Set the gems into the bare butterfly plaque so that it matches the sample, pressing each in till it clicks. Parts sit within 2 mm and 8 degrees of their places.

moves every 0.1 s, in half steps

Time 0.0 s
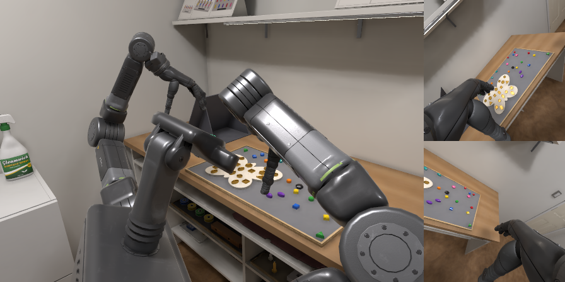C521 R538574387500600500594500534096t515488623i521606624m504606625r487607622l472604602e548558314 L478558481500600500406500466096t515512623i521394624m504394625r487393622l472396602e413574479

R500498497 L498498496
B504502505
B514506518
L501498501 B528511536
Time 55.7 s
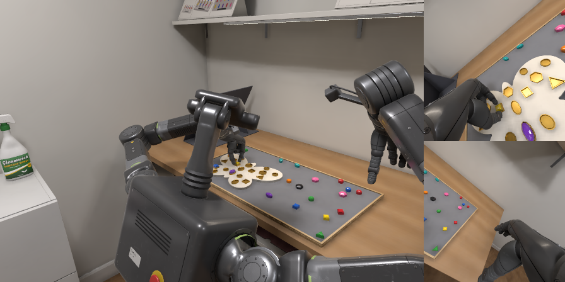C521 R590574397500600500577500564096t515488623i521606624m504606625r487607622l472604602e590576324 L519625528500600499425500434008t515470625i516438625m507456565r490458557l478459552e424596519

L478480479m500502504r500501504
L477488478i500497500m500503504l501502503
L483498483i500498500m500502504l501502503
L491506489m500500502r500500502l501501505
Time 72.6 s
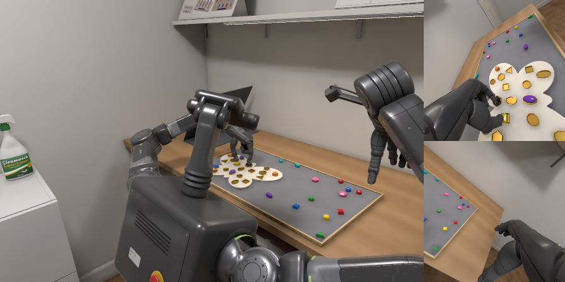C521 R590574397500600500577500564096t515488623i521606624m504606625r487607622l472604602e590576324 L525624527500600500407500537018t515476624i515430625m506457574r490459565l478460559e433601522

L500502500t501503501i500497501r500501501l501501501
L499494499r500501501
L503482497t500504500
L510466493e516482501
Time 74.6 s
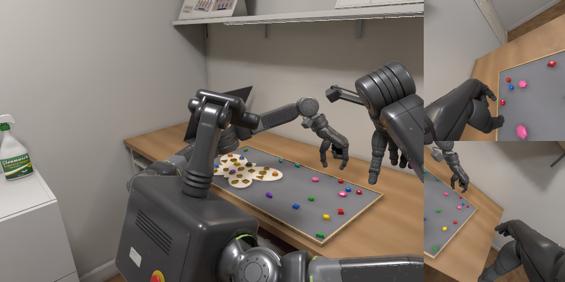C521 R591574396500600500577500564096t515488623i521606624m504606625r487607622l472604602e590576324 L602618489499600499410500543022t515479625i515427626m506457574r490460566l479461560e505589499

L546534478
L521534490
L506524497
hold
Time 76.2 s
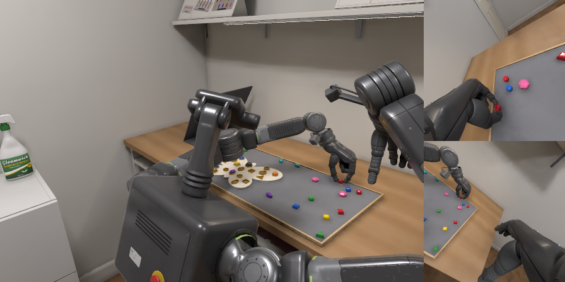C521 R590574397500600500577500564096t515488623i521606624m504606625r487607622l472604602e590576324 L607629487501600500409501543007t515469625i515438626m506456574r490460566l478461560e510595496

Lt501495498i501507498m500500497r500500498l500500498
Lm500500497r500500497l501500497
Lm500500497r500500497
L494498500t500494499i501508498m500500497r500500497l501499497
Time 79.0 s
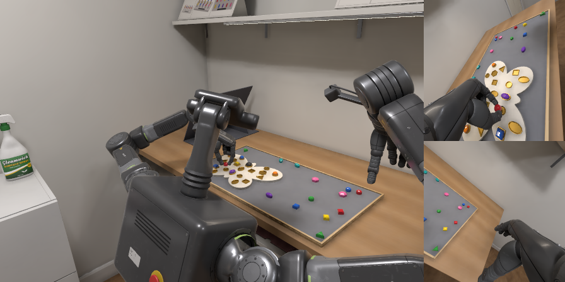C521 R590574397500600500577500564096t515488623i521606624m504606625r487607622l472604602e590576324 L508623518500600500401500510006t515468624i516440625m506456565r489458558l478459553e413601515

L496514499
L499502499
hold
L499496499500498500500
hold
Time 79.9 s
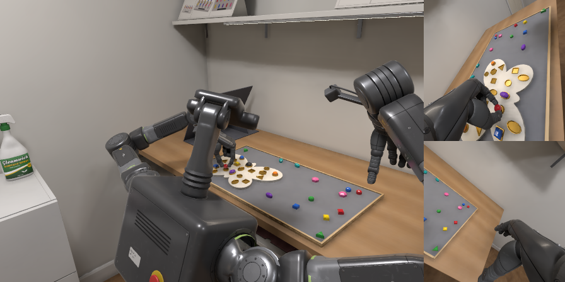C521 R590574397500600500577500564096t515488623i521606624m504606625r487607622l472604602e590576324 L508624518500600501400500509006t515468624i516440625m506456565r489458558l478459553e412602514

L500508500
L499510499
L499508499
L499508499
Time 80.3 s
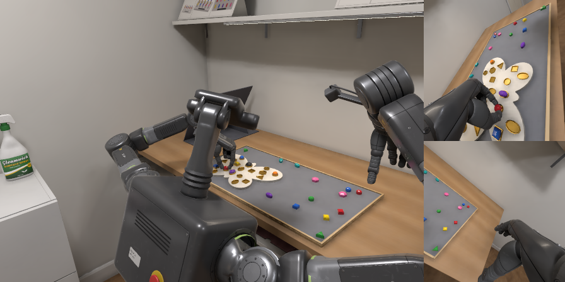C521 R590574397500600500577500564096t515488623i521606624m504606625r487607622l472604602e590576324 L508626518500600501400500509006t515468624i516440625m506456565r489458558l478459553e412602514

L499506499t502493498
L499506499
hold
L499502499
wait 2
L499500499t500496499i500503499
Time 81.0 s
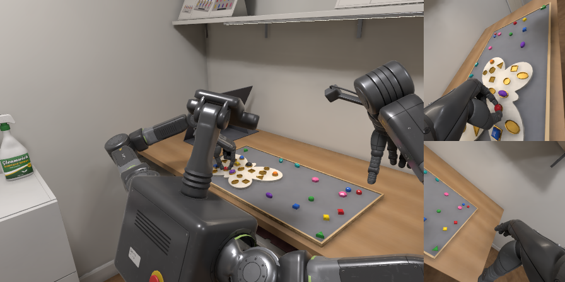C521 R590574397500600500577500564096t515488623i521606624m504606625r487607622l472604602e590576324 L508627518500600501400500509006t516469624i516440625m506456565r489458558l478459553e411602514

L499498499t499500500i500500501
L499496499t500501500i500499500
L499492499t500502500i500499500
L499486499t501502500i500498499
L496480499t500503500i499497500
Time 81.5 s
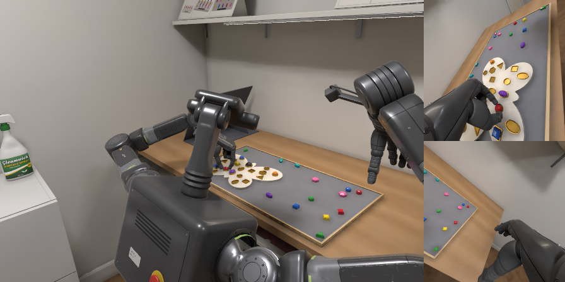C521 R590574397500600500577500564096t515488623i521606624m504606625r487607622l472604602e590576324 L508626518500600501400500509009t516471624i516439626m506456565r489458558l478459553e412602514

L482476499t500504500i500493500m500501503r500501502l500501502
L469480501i500494500m500501505r501502504l500501504
L468488502m500500504r501503504
L475500501m500500502r500502503l500500503
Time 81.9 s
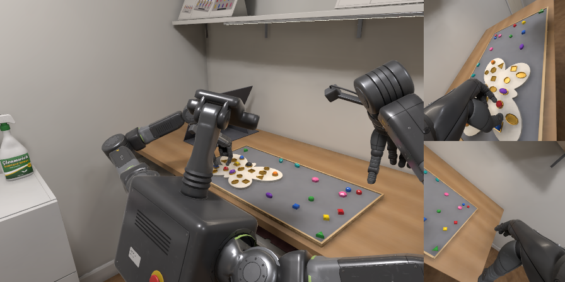C521 R590574397500600500577500564096t515488623i521606624m504606625r487607622l472604602e590576324 L504623519500600501400500509015t515475624i516432625m507457568r490459561l478460555e408602513

L487508499i499500500m500500502r500500502
L496512499m500500502r500500502l500500502
L499508499m500500502r500500502l501500501
L499506499m500500502r500500502l501500501
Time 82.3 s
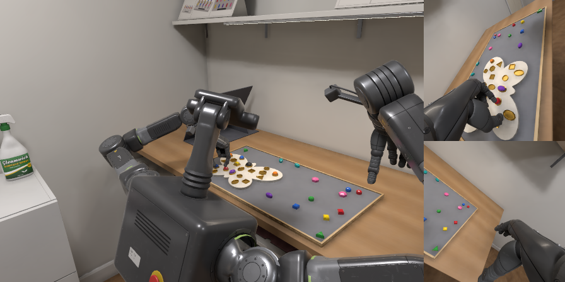C521 R590574397500600500577500564096t515488623i521606624m504606625r487607622l472604602e590576324 L502624519501600501400501509016t515475624i515432625m507457571r490461564l478460558e407603512

Lm500500502
Lm500500502r500499501l500501501
Lm500500502r500499501
L499502499t499503500i500496500
L499494499i500495500
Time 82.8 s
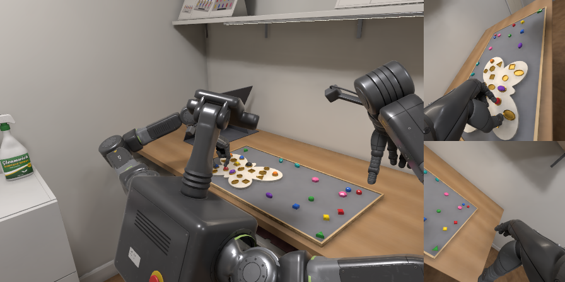C521 R590574397500600500577500564096t515488623i521606624m504606625r487607622l472604602e590576324 L502624519501600501400501509017t515476624i515431625m507457574r490460566l478461559e407603512

L501482496500498503500t500502500i500495501
L507466490500494500500i500496501
L519458474500488500500i500501500
L537462452500480500500
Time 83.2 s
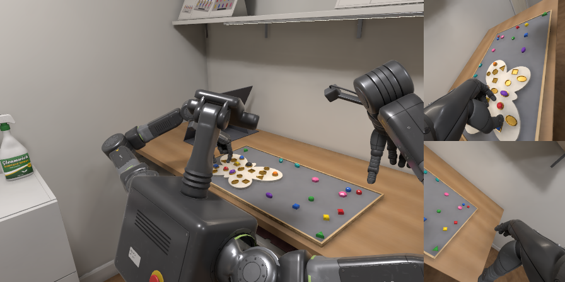C521 R590574397500600500577500564096t515488623i521606624m504606625r487607622l472604602e590576324 L505618516500600500400500504020t515477624i515428626m507457574r490460566l478461559e409602513

L556472429500476500500e556472526
L569484416500472500500e569464527
L576492409500470500500
L576498406500468500500
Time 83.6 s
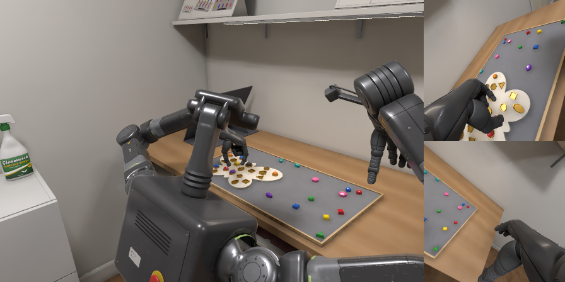C521 R590574397500600500577500564096t515488623i521606624m504606625r487607622l472604602e590576324 L519615500499600500401499484020t515478624i515429625m507457574r490460566l478461559e422595518

L576498406501468499500
L576498406501468499500e625446511
L577498405499468499500e636440497
L576498406499468499500e641440482
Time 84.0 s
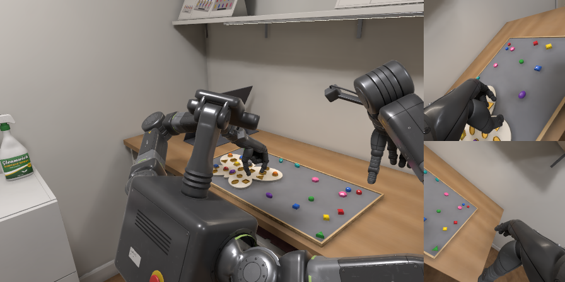C521 R590574397500600500577500564096t515488623i521606624m504606625r487607622l472604602e590576324 L534615482500600500407500464020t515478624i515429625m507457574r490460566l478461559e447585521

L576498409500468500500e642442470
L577498408501468499500
L577502408500468497500
L574508408500468497500
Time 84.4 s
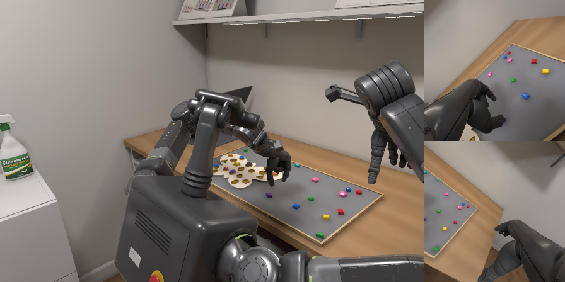C521 R590574397500600500577500564096t515488623i521606624m504606625r487607622l472604602e590576324 L550616464500600501417500444020t515478624i515429625m507457574r490460566l478461559e475574512

L565518421500472500500e614472426
L548528438500476500500
L530534460499484499500
L514532480500490497500
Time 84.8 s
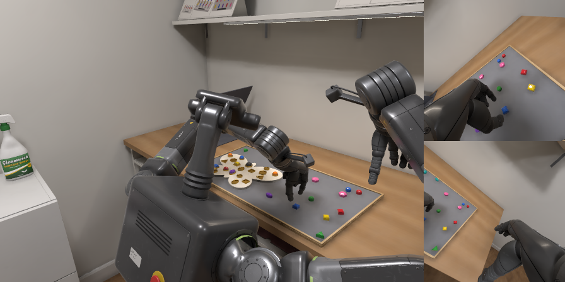C521 R591574396500600500577500564096t515488623i521606624m504606625r487607622l472604602e590576324 L559622452500600500426500433020t515478624i515429625m507457574r490460566l478461559e494571500

L504524493
L499512499500498500500
hold
hold
hold
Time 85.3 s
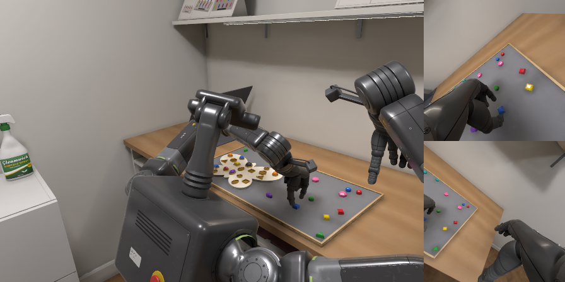C521 R590574397500600500577500564096t515488623i521606624m504606625r487607622l472604602e590576324 L560624452500600501427500431020t515478624i515429625m507457574r490460566l478461559e496572500

hold
hold
L496498502
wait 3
L496510502499500499500t500498500i500503500
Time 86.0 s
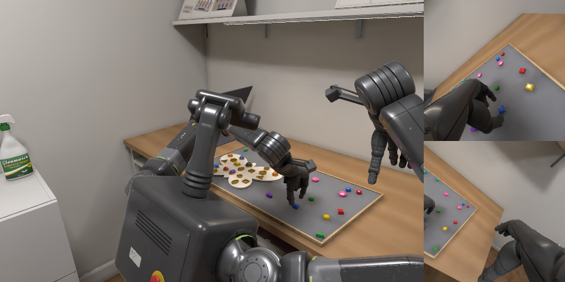C521 R591574397500600500577500564096t515488623i521606624m504606625r487607622l472604602e590576324 L560624452500600501427500431020t515478624i515429625m507457574r490460566l478461559e496572500

L496520502t500492500i500508500
L496524502497500500500t500489500i501512500
L497520500t500499500i500502500
L497512500t500496499i500505499m500499498r500500498l501500499
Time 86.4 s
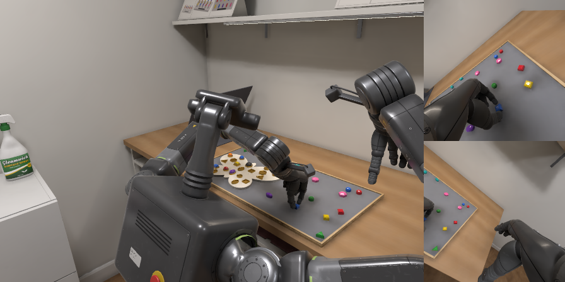C521 R591574397500600500577500564096t515488623i521606624m504606625r487607622l472604602e590576324 L559629452500600499427499431007t515469624i516438626m507457574r490460566l478461559e496575501

L497506500t500498500i500503500m499499500r499500500l501500500
Lr500500501
L496502499500500500500t500497501
Lt500499500i501504499
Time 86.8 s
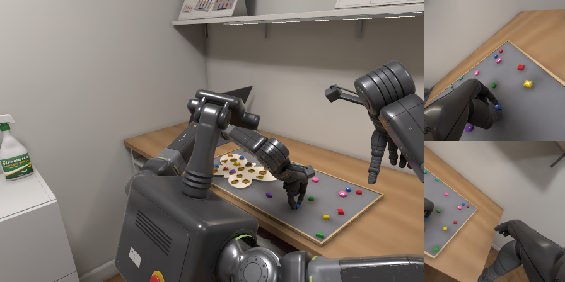C521 R590574397500600500577500564096t515488623i521606624m504606625r487607622l472604602e590576324 L560629452501600499427500431006t515468625i515439626m506456574r490460566l479461559e496575501

Lt500497499i501506498m500500498r500500497l500500498
Lm500500497
L496498499t500493498i501509498r500500497l500500497
L496490499t500492498i501509498m500500497r500500497
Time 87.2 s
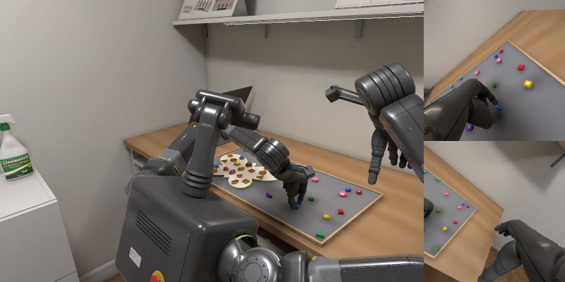C521 R591574397500600500577500564096t515488623i521606624m504606625r487607622l472604602e590576324 L559629452500600499427500431004t515467624i516441626m506456571r490460563l479461557e496575501

L496476502m500500497r500500497l501499498
L494458506t501492498m500500497r500500497l501499498
L482448519m500500497r500500497l500499498
L463446539500502500500m500500497r500499498l500500498e446480528
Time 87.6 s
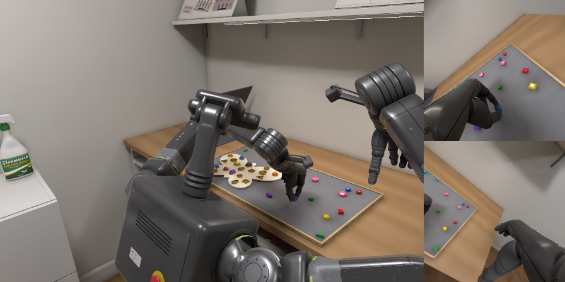C521 R591574396500600500577500564096t515488623i521606624m504606625r487607622l472604602e590576324 L557621455500600499427500431005t515468624i516441626m506456567r490460559l479460554e494573502

L445456564e419486544
L431470581500502500500m500500498r499499499l500499499
L422488591500502500500
L419494594500504500500
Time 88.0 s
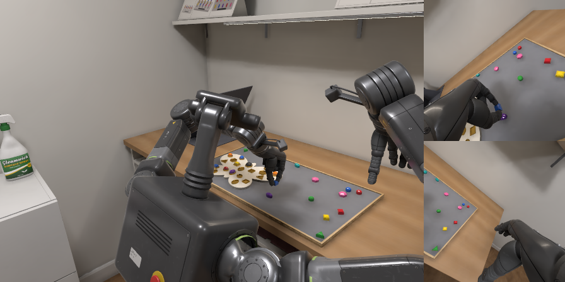C521 R590574397500600500577500564096t515488623i521606624m504606625r487607622l472604602e590577324 L544617470501600499426500433005t515468624i516441626m506455565r490459558l478459553e475573512

L417500595r500499499l500500499
L417502595e368544540
L426510587501502501500e380540524
L438520571
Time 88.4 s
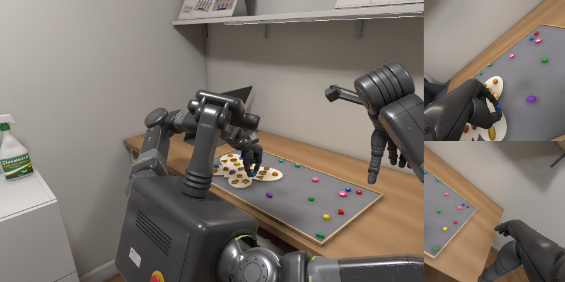C521 R590574397500600500577500564096t515488623i521606624m504606625r487607622l472604602e590577324 L530618486501600499425500434005t515468624i516441626m506455565r490458557l478459552e450581520

L459526546
L478530526
L490522510
L494510503
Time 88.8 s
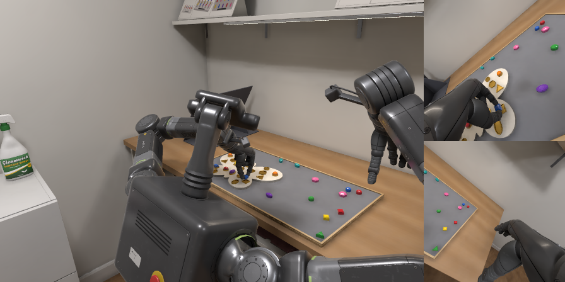C521 R590574397500600500577500564096t515488623i521606624m504606625r487607622l472604602e590577324 L525623493500600500425500434005t515468624i516441626m506455565r490458557l478459552e440587521

hold
L499498499
hold
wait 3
L500498497
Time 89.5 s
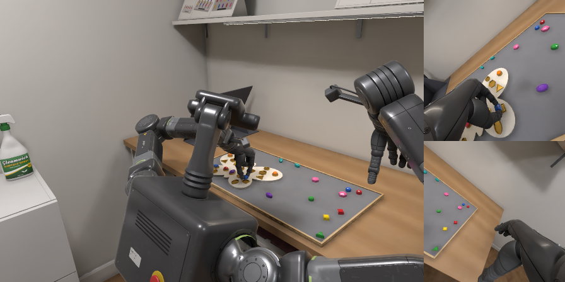C521 R590574397500600500577500564096t515488623i521606624m504606625r487607622l472604602e590577324 L524623493500600500425500434005t515468624i516441626m506455565r490458557l478459552e440587521

hold
hold
hold
L499506499500504500500
L499512499500506500500t502491498i501507498
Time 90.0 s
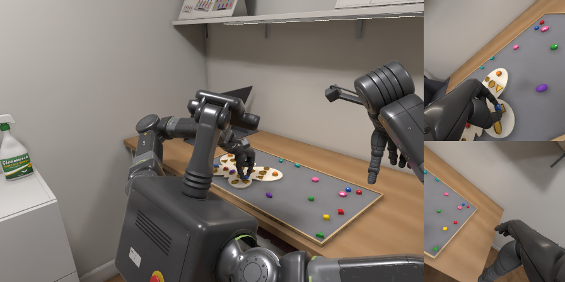C521 R590574397500600500577500564096t515488623i521606624m504606625r487607622l472604602e590577324 L525624493500600500424500435005t515468624i516441626m506455565r490458557l478459552e440587521

L497514500500506500500
L497510500
L499508499t501493498i501506498
L499508499t501494498i501505498r500500501l501500501
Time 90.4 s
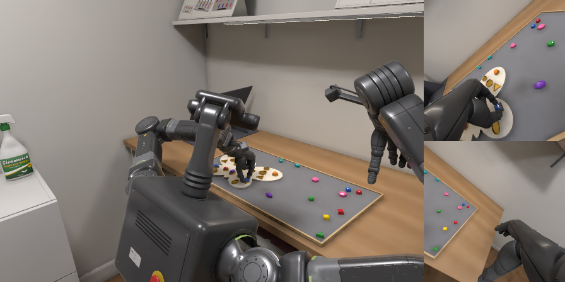C521 R590574397500600500577500564096t515488623i521606624m504606625r487607622l472604602e590577324 L525626493500600500422500437004t516467625i516441626m506455565r490458557l478459552e440589521

Lt500498499i500503499m500500501r500500502l501500502
Lt500495499i501505499m500501503r500501503l501501502
Lt500492498i501508498m500500502r500500501
Lm500500499r500500499
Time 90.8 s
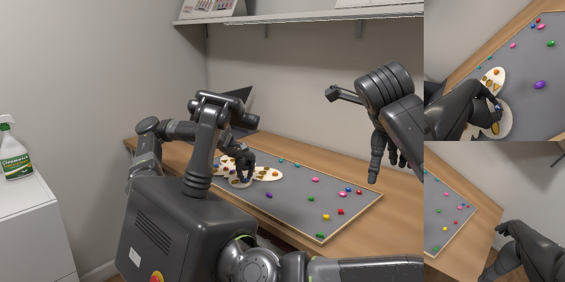C521 R590574397500600500577500564096t515488623i521606624m504606625r487607622l472604602e590577324 L525627493500600500422500437004t515467624i516441626m506456566r490458559l479460554e440589521

Lt501492498l500499499
Lt501496499i501504499m500500499
L496500499t500501500i500499500m500500501r500500501l500500501
L496498499l500501501
L499496499t500502500i500498500
L499490499t500502500i500498500
L499482499t500503500i499497500
